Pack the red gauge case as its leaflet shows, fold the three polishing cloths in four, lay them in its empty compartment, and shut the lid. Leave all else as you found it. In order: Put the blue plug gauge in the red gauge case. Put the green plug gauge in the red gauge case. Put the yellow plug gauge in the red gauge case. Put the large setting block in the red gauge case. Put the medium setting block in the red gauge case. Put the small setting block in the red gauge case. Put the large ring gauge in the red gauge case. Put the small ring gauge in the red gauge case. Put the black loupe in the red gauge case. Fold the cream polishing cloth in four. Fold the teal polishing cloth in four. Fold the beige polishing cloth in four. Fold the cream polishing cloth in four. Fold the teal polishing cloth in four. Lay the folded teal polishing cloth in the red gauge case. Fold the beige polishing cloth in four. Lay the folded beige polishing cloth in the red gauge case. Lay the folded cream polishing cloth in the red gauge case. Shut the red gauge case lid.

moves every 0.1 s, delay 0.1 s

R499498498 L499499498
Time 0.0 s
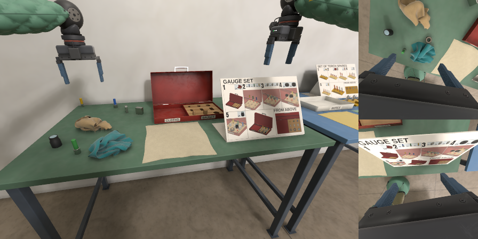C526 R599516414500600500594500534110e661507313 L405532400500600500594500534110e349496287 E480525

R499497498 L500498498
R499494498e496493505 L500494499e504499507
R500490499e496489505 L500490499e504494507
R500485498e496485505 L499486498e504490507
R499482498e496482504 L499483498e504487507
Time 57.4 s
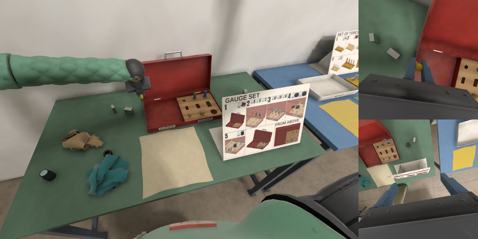C549 R616507406500600500597500525110e668499299 L451633409489591541597500525015e355550324 E486549

L546503513e544509531
L547502513e545509529
L546502513e546511527
L546503513e546512525
L545503513e547510523
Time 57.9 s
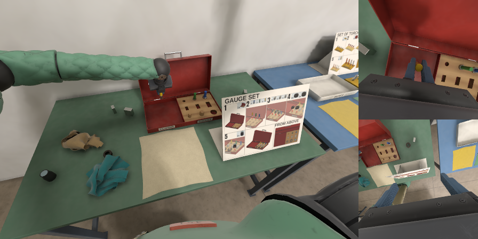C549 R616508406500600500597500525110e668499299 L476636417489591541597500525015e376554338 E486549

L544505513e547513521
L540505514e545510518
L535511513
L528512513
L520516511
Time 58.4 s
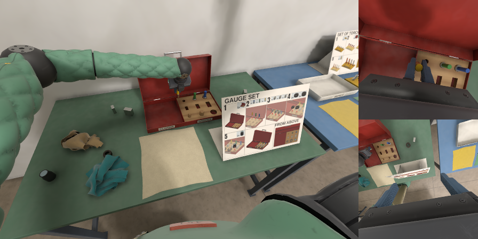C549 R616507406500600500597500525110e667498299 L498640425489591541597500525015e396558346 E486549

L514518509
L508516506
L504513502e516513503
L502510500e514508503
L500505500
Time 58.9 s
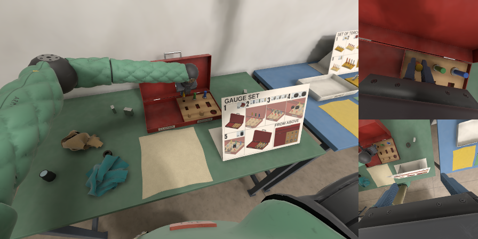C549 R616507405500600500597500525110e668499299 L504650429490591541597500525015e403564347 E486549

L499503499
hold
hold
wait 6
L499498498
L499499497
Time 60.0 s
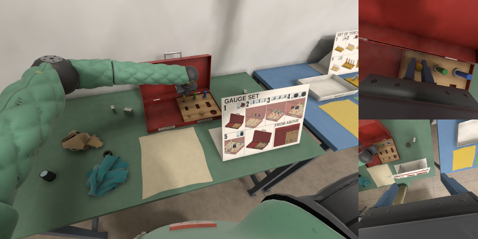C549 R616507405500600500597500525110e667498299 L504651429490591541597500525015e403565347 E486549

hold
L499501498
L499502498
L499503498
L499502499
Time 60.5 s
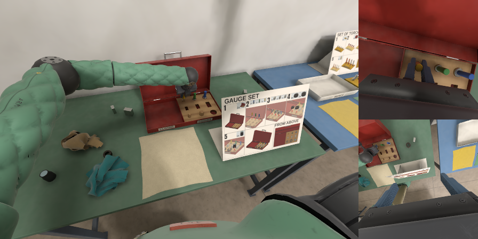C549 R616507405500600500597500525110e667498299 L504653429490591541597500525015e403565347 E486549

L500502499
hold
hold
L499498498
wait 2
L499500499
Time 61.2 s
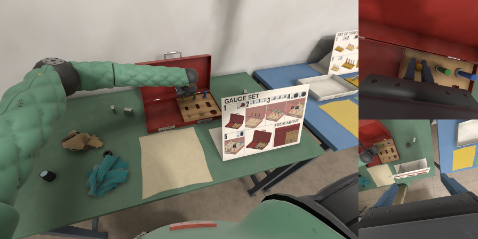C549 R616507405500600500597500525110e667498299 L504654429490591541597500525015e403566347 E486549

L499502499
L500503499
L500504498
L499503498
L499502498
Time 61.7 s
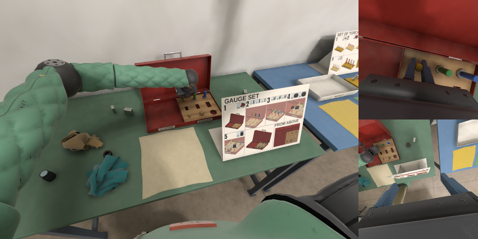C549 R616507406500600500597500525110e667498299 L504656429490591541597500525015e403568347 E486549

hold
hold
L500499499500500500521
hold
hold
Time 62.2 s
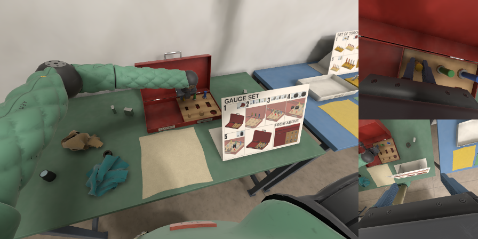C549 R616507406500600500597500525110e667498299 L504657429490591541597500525036e403568347 E486549

hold
hold
hold
L499494497
L500489496
L500482494e505494502
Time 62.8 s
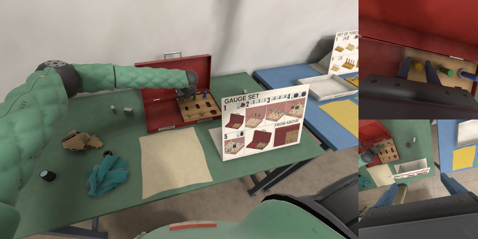C549 R616507405500600500597500525110e667498299 L504655428490591541597500525036e403567347 E486549

L500476492500499500500e503490502
L496472489499498499500e499490501
L490473485498496499500e493491499
L480476483497493498500e487491497
L473483481496491497500
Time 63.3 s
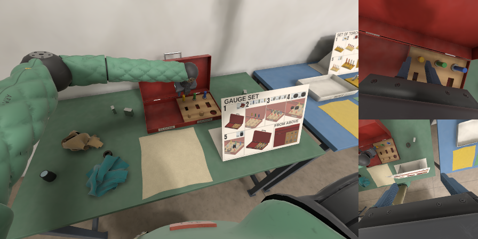C549 R616508405500600500597500525110e667499299 L500643422489592538595499531036e396560346 E486549

L465486480495488497500
L461491478494486497500
L460492478493486496500e471503488
L459491478493485496500e469501486
L460492478493485496500e473502487
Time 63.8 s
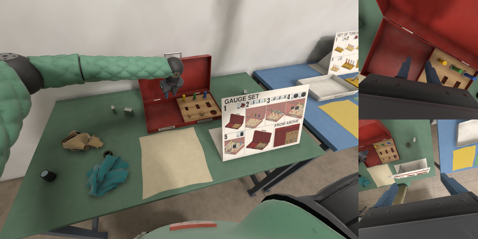C549 R616507406500600500597500525110e668499299 L481638411487596525585497553036e378559339 E486549

L459492477493485497500e470503484
L459493478494486496500e472504484
L459493481494485496500
L460497484495485496500
L461499489496485496503
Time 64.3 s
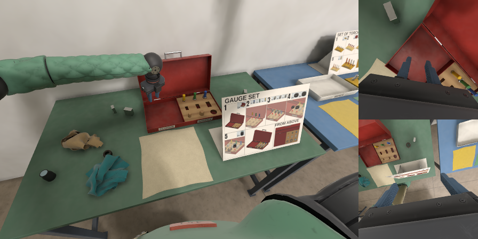C549 R616507406500600500597500525110e668498299 L459634401490599511566499575036e359559328 E486549

L463502494496485496500e481508485
L463504498497484496505e483506486
L464505501498485496500
L464506501498485496500
L464506502498485497500
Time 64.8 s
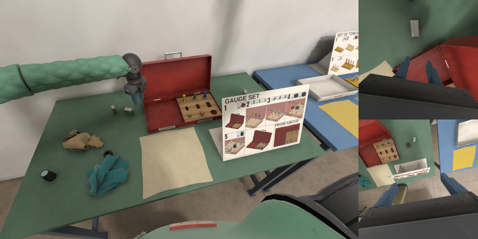C549 R616507406500600500597500525110e668499299 L440638401495600503542499591041e347563317 E486549

L465507502498485497500
L470511502498488497500e492509491
L474514503499490497503e495508494
L482516503500494498500
L488516502500497499500
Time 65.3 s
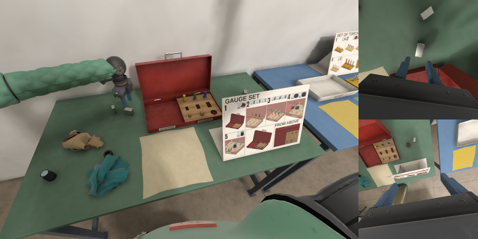C549 R617507406500600500597500525110e669499299 L426645403500600500523500597044e341567311 E486549

L493513502500499500500
L496508501
L499503500
hold
hold
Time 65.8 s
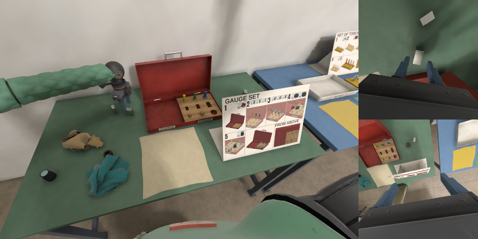C549 R617507406500600500597500525110e669499299 L424649404500600500522500598044e341569310 E486549

hold
L499501498
L499503498
L499507499
L499510499500500500497
L499513498
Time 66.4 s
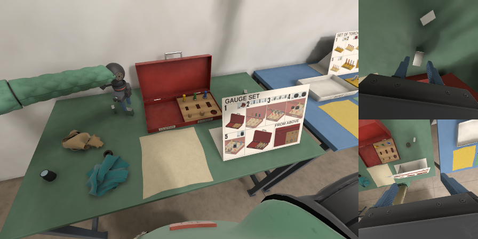C549 R616507406500600500597500525110e669499299 L424652404500600500522500598042e341571310 E486549

L499515498
L499514499
L499512499
L499508498
L499504498
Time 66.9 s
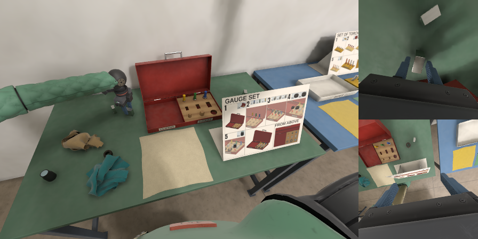C549 R616507406500600500597500525110e669499299 L423660403500600500522500598041e342575310 E486549

L499501499e505500505
hold
hold
L500499498
hold
hold
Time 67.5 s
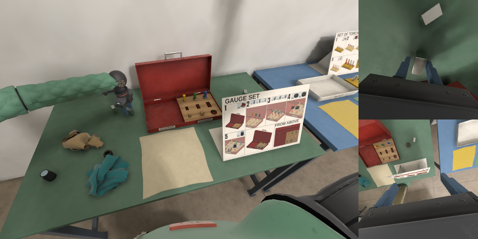C549 R616507406500600500597500525110e669499299 L423660403500600500522500598041e342574311 E486549

L499499499500500500494
hold
hold
L500498499500500500494
hold
L499499499501500500494
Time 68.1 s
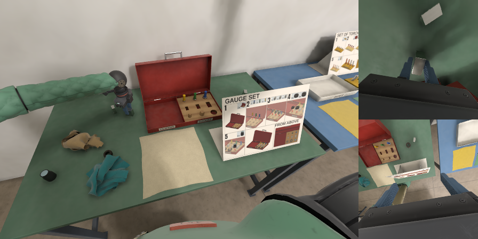C549 R616507406500600500597500525110e669499299 L423660404500600500522500598029e342574311 E486549

L499499498
L499499498500500500494
hold
hold
hold
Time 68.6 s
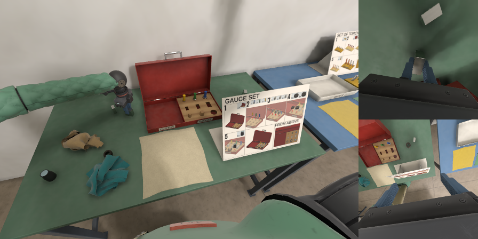C549 R616507406500600500597500525110e669499299 L423660403500600500522500598024e342574311 E486549

hold
L499495498
L500489497
L500479497
L501471496
L502464496
L505461495500501499500e502484505
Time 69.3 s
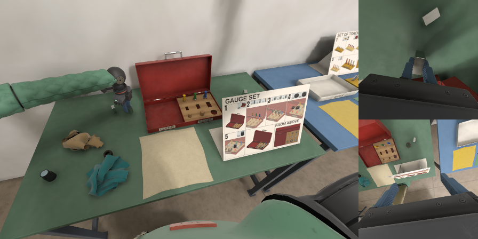C549 R617507406500600500597500525110e669499299 L424652402500600500522500598024e340570309 E486549

L512467495500504499500
L519474496500507500500
L530483497500511500500
L536488499500514500500
L541492499500516500500e527500525
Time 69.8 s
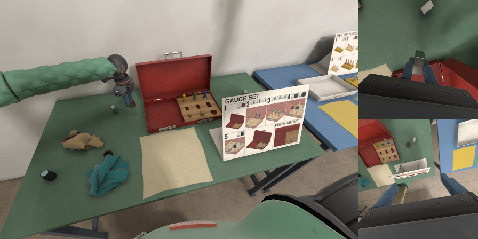C549 R617507406500600500597500525110e669499299 L435639401500600500535500594024e345565315 E486549

L542493498500516500500e528499525
L543493498500517500500e531500526
L542494498500517499500e530502524
L544493498501517499500e532502524
L543495499501516500500e534502524
